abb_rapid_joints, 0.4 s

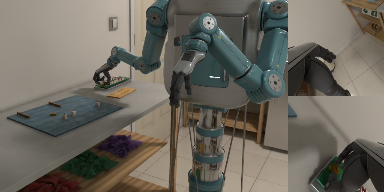R joints -19 18 115 72 33 -66 -34, -163 -714 876, 0 0 -100, 14 -99 0, 13, tips 17 27 106, 17 67 108, 6 43 73. L joints 47 6 -41 113 10 -115 44, 469 56 1106, 0 0 -100, -100 0 0, 96, tips 15 12 123, 21 -106 124, 4 -106 125. Torso joints 415. Base. Camera 1332 414 1406, -83 -47 -31, -49 87 0
T_ROB_R: MoveAbsJ [-19.4,17.6,115.0,72.4,33.2,-65.8,-33.6], vmax, fine, tool0;
T_ROB_R: g_MoveTo 13.5;
T_ROB_R: Set_thumb [17.0,26.6,106.2];
T_ROB_R: Set_index [17.4,66.8,107.5];
T_ROB_R: Set_middle [6.4,43.4,73.3];
T_ROB_L: MoveAbsJ [47.2,5.9,-40.7,113.5,9.9,-114.7,44.4], vmax, fine, tool0;
T_ROB_L: g_MoveTo 96.0;
T_ROB_L: Set_thumb [15.2,12.0,123.1];
T_ROB_L: Set_index [21.2,-105.7,124.2];
T_ROB_L: Set_middle [4.1,-106.2,125.3];
Set_torso [415.5];
Set_base [0.0,0.0,0.0];

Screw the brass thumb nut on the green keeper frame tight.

T_ROB_R: MoveAbsJ [-17.8,17.0,114.7,74.6,28.9,-65.4,-27.5], vmax, fine, tool0;
T_ROB_R: g_MoveTo 7.8;
T_ROB_R: Set_thumb [17.0,30.4,105.8];
T_ROB_R: Set_index [18.0,61.8,106.3];
T_ROB_R: Set_middle [6.4,43.2,73.4];
T_ROB_L: MoveAbsJ [47.2,5.9,-40.7,113.3,9.9,-114.5,44.4], vmax, fine, tool0;
Set_base [0.0,-0.1,0.0];
